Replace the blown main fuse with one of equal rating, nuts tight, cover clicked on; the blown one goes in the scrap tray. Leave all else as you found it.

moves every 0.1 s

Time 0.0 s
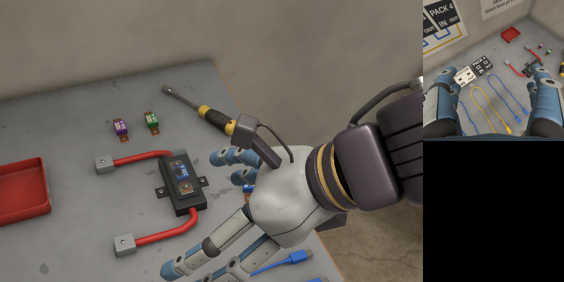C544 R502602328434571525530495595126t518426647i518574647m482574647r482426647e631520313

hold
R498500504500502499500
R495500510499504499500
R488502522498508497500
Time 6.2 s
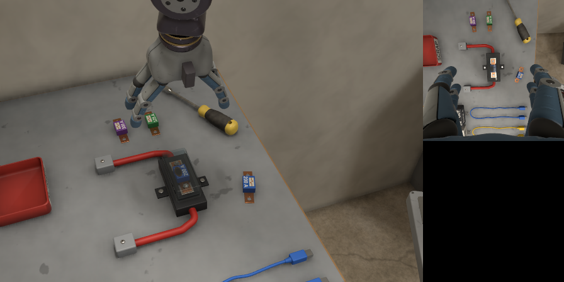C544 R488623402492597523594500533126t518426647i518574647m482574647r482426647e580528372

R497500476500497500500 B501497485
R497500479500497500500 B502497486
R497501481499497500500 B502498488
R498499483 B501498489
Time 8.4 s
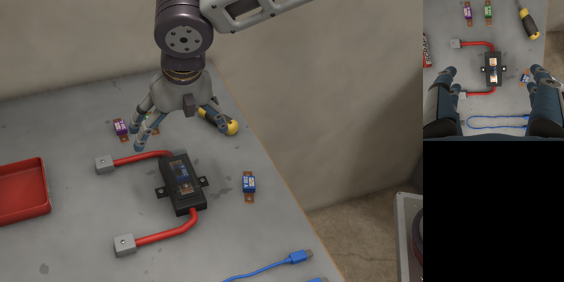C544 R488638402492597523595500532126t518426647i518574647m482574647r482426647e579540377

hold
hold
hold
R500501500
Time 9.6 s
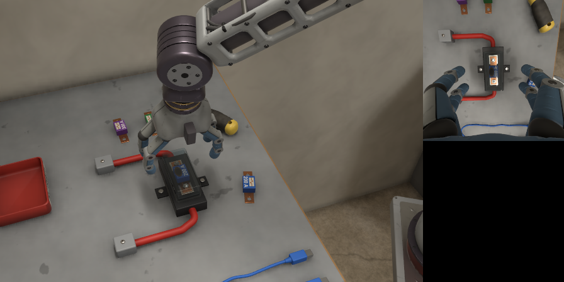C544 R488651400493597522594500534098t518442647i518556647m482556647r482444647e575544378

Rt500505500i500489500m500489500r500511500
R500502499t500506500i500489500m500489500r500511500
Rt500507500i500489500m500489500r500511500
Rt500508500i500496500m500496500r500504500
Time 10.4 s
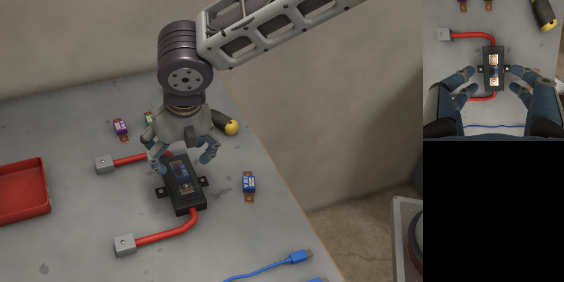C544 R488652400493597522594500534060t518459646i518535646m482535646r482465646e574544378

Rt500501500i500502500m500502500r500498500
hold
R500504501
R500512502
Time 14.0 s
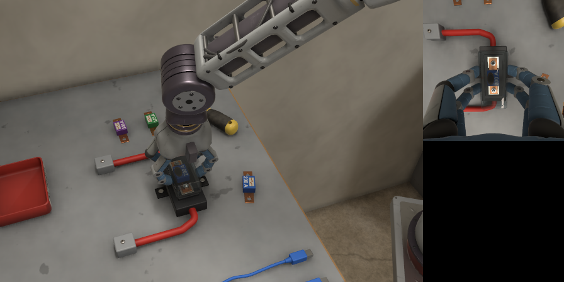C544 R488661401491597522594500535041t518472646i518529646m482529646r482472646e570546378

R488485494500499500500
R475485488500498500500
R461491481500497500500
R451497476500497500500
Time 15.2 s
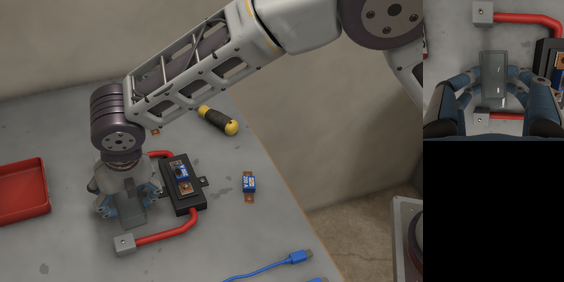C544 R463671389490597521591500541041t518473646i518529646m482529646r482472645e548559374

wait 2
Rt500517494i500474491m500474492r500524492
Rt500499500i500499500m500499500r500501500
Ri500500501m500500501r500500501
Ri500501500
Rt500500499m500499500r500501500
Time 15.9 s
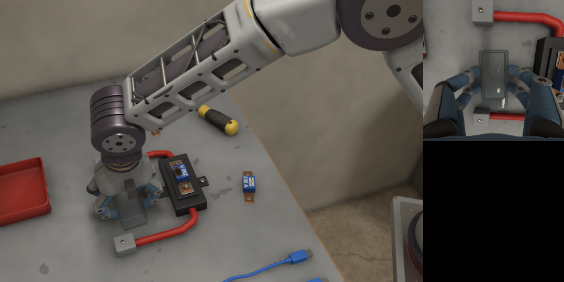C544 R463672389491597522591500541046t518470646i518532647m482532647r482470646e548559374

Rt500499500m500500499r500500499
Rt500495500i500503499m500503499r500496499
Rt500490501i500508500m500508500r500490500
R500501500t500491501i500509500m500509501r500489501
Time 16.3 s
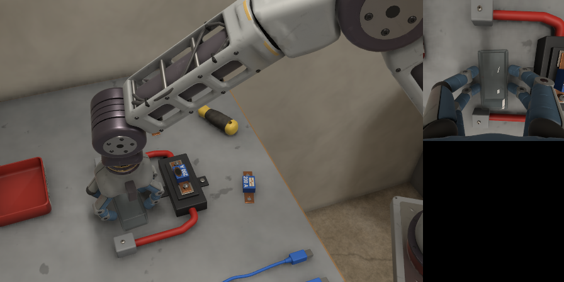C544 R463672389490597522591500540050t518467646i518534646m482534646r482468645e548559374

Ri500505501m500505501r500493501
Ri500502500
hold
hold
Rm500501500
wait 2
R500489500
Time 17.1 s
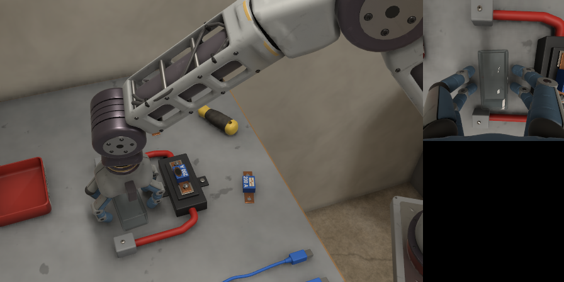C544 R463672389490597522591500540065t518460647i518540646m482540647r482460647e548559374

R501475501
R502460502
R505455507500499501500
R516465520501496501500
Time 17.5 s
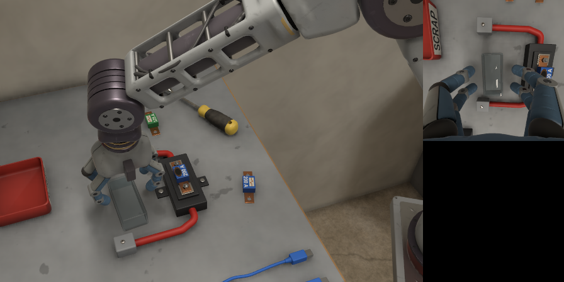C544 R464658390490597522591501541065t518460647i518540646m482540647r482460647e555555375

R528481535502493501500
R534493544502491502500
R536497546502490502500
R537500545503491502500
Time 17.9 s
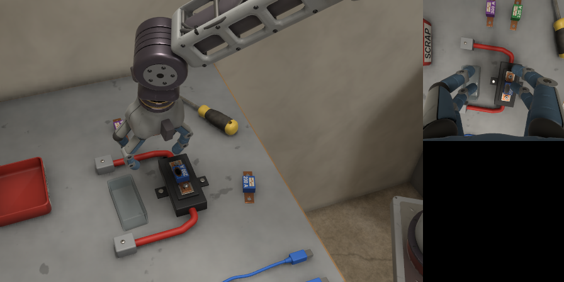C544 R477653407484596523586502552065t518460647i518540646m482540647r482460647e568547380

R536500545503491502500
R536500546503491502500
R536500546503491502500
R537500545504491502500
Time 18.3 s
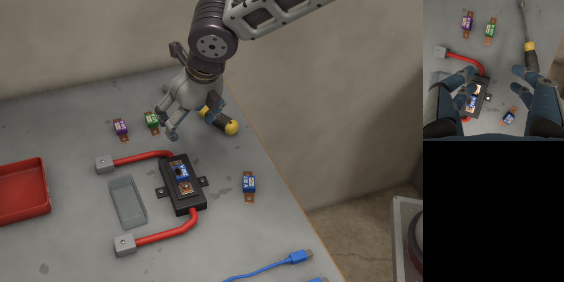C544 R492653426478595524578502563065t518460647i518540646m482540647r482460647e581542385

R536501545504491501500
R533504542504492501500
R528508536503493501500
R518514521
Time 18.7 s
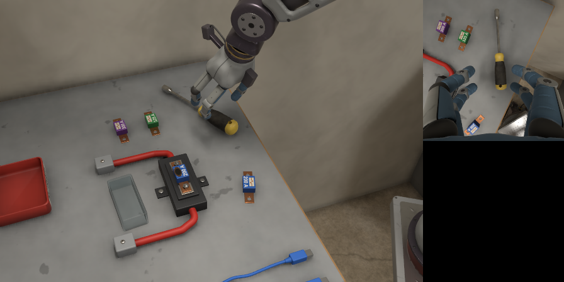C544 R505655444473593525570501572065t518460647i518540646m482540647r482460647e588541389

R507517508501498500500
R500512501
hold
hold
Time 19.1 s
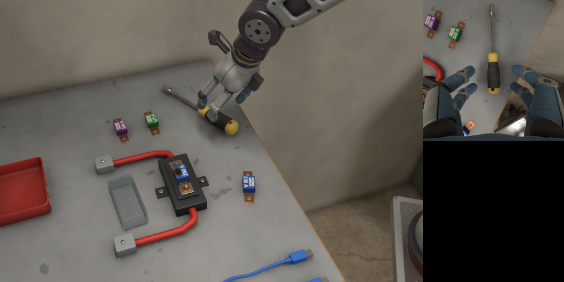C544 R507659446472593525568500573065t518460647i518540646m482540647r482460647e587541391

R500500500
hold
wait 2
R500505500497500496500t500504500i500496500m500497500r500504500
R499511500493500492500t500505500i500495500m500495500r500505500
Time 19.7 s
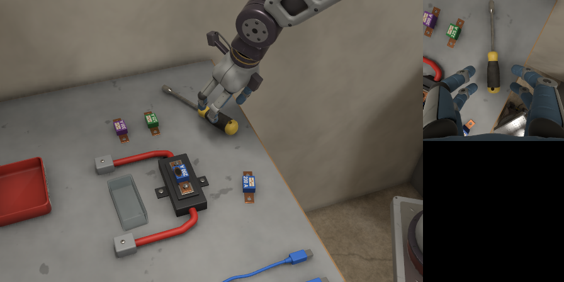C544 R507661446476594523568500573061t518462647i518539646m482539647r482461647e586542391

R498516501489500488500t500505500i500495500m500495500r500505500
R499518501486500486500t500505500i500495500m500495500r500505500
R499519501486500486500t500502500i500498500m500498500r500502500
R499518500489499488500t500506499i500491499m500491499r500509499
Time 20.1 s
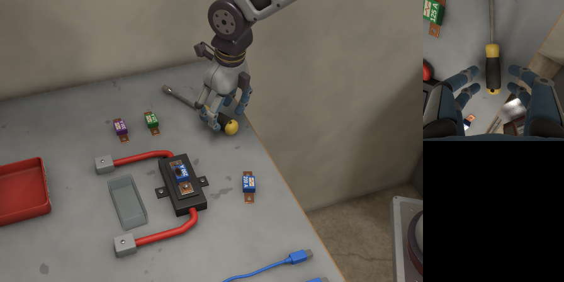C544 R507667445493600507568500573052t518467647i518534646m482534647r482466647e575547400

R499516500493499492500t500501500i500498500m500498500r500502500
R500514501t500506499i500493499m500493499r500507499
R500509501499500499500t500499500i500502500m500502500r500498500
hold
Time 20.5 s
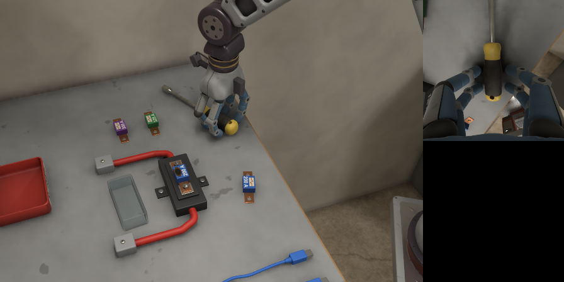C544 R507673445500600500568500574042t518471646i518529646m482529646r482471646e569551404

Ri500503501
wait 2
Rt500507500i500497501m500495500r500505500
hold
Rt500507501i500496501
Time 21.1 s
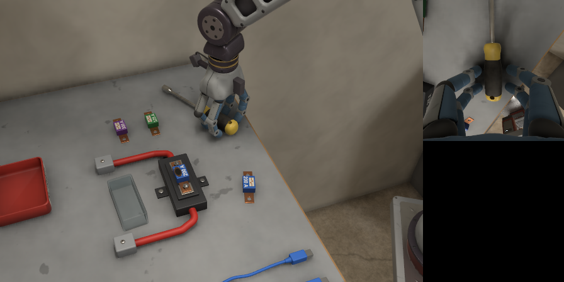C544 R507673445500600500568500574040t518474646i518530647m482529646r482471646e569551404

Rt500505500i500495500m500497500
Ri500495500
Rt500502500i500494500
Ri500494499
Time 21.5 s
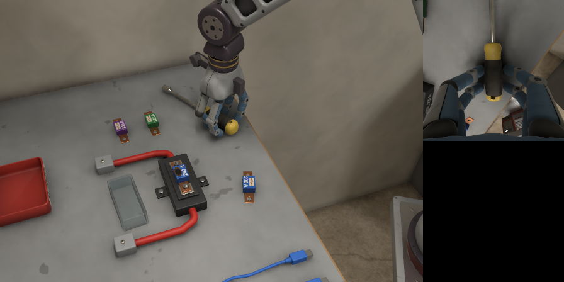C544 R507673445500600500568500574032t518478646i518525648m482526646r482473646e569551404

Rt500502500i500494499
Rt500503500i500494499
Rt500504500
Rt500505499
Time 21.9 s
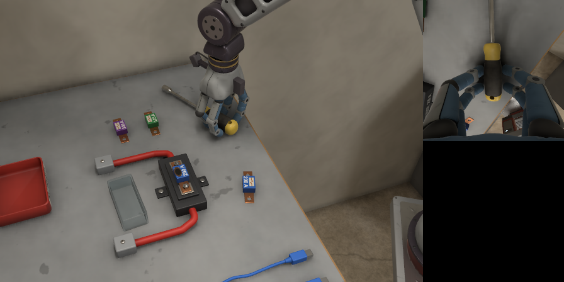C544 R507673445500600500568500574028t518478647i518522648m482526646r482473646e569551404

hold
R501500499t500505497
R503499497503500504500
R506497495508500508500
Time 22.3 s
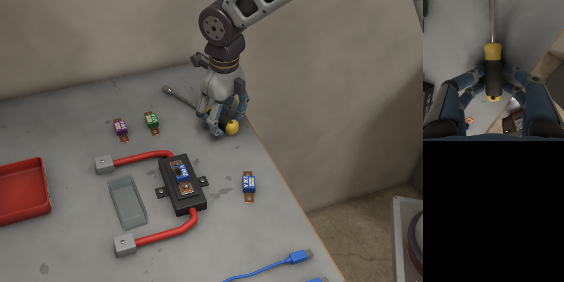C544 R507673445500600500568500574028t518479646i518523648m482526646r482473646e570551403

R509495492512500512500
R510495490513500514500
R509495491511500513500
R507496494508500509500
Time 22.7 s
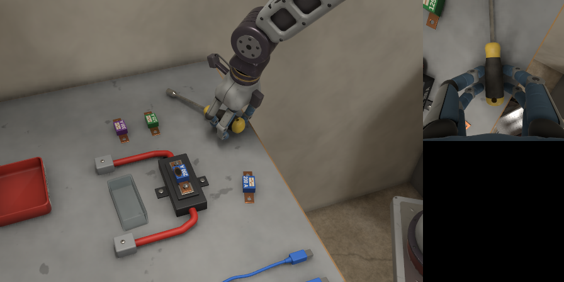C544 R511671442480596518568500574028t518480646i518523648m482526646r482473646e580544395

R504498497505500505500
hold
hold
hold
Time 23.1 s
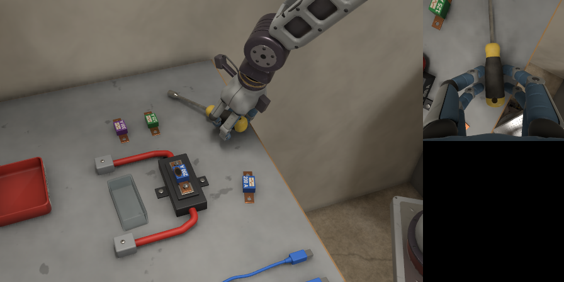C544 R512670441476594522568500574028t518480646i518523648m482526646r482473646e583543393

Rt500498502m500497501r500503501
hold
Rt500498502m500497501r500503501
Rt500502501m500496501r500504501
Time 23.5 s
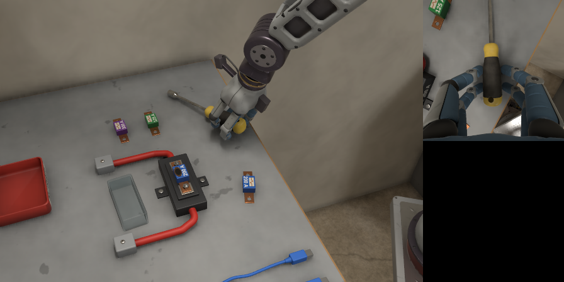C544 R512670441476594522568500574029t518476648i518521648m482523647r482476647e583543393

Rt500505499m500495500r500505500
Rt500508497m500494500r500505500
hold
hold
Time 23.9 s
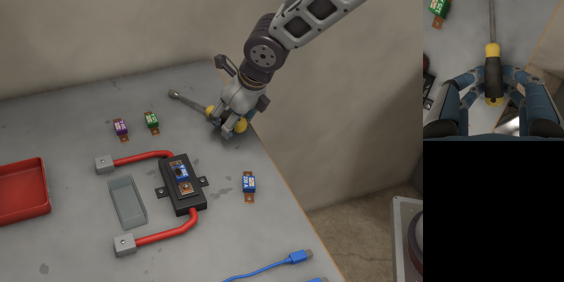C544 R512670441476594522568500574028t518479647i518523648m482517648r482481647e583543393

hold
Rt500492500i500503500m500498499r500504499
Rt500493499i500504500
Rt500493499i500505500
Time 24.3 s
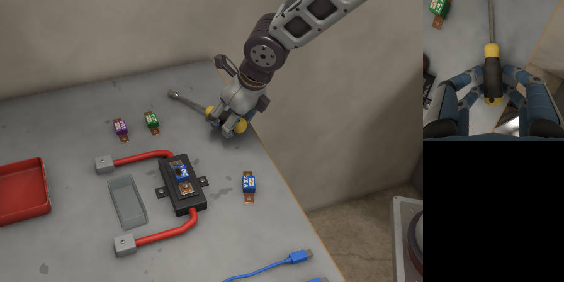C544 R512670441476594522568500574036t518473646i518526648m482516647r482484647e583543393

Rt500496500i500501500m500498499r500504499
Rt500499501i500499500m500497499r500505499
Rt500501501i500498500m500496499r500506499
Ri500498500m500495499
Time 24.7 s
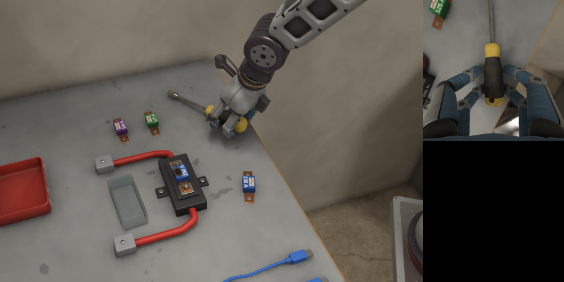C544 R512670441476594522568500574039t518471647i518526648m482515646r482486646e583543393

Rm500495499
Rm500497500r500501500
Rm500500501r500497500
Rm500503501r500495500
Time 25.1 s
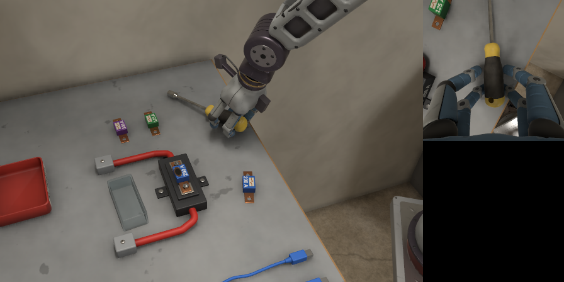C544 R512670441476594522568500574036t518472647i518524648m482512647r482487646e583543393

Rm500505500
Rm500503500
R499496500m500501500r500501500
R498486502500500501500m500499500
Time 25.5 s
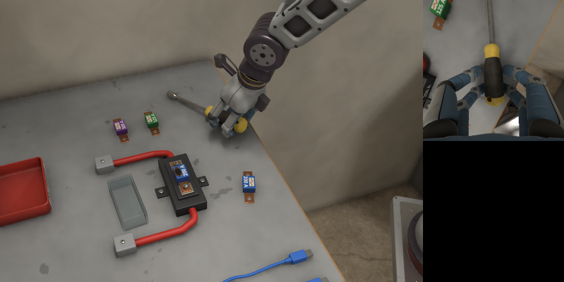C544 R511669441476594522568500574036t518472647i518524648m482516647r482484647e583543393

R496473504501500502500m500497499
R493463507502500502500m500496499r500502500
R490458509m500495498r500503500
R486456513r500504500
